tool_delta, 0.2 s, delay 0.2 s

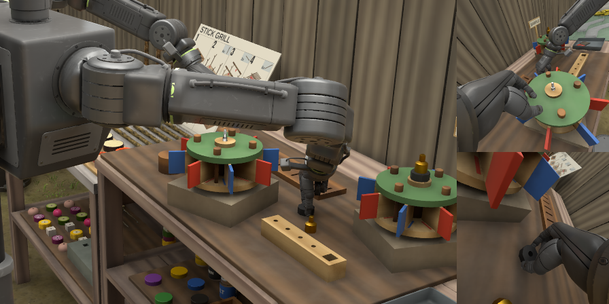R 184 677 1456, 0 100 -1, -6 1 100, 17, tips 12 17 104, 12 58 105, 5 36 59, -8 34 52, -17 33 48. L -22 513 1550, 0 91 -42, -100 0 -1, 9, tips 13 -24 104, 13 -54 105, 5 -37 63, -8 -33 56, -18 -33 50. Base. Camera 705, 1 36 93, 100 -3 0

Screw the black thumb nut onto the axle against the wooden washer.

R500499478500500500486t501516496i502485496m500500496r499500498l500500497 L500500500500500500499t500500501i500500500m500500500r500500500l500500500 B500500500
